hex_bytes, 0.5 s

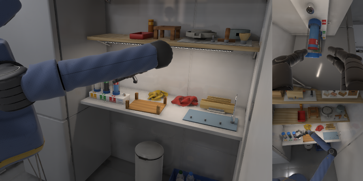R -134 460 1540, -70 47 53, -59 1 -80, 63, tips 0 -44 177, 15 42 178, -15 42 178. Base. Camera 652, 0 34 94, 100 0 0

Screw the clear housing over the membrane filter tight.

7FB67380F8008008009DA8008117F7800800800800800800800800800
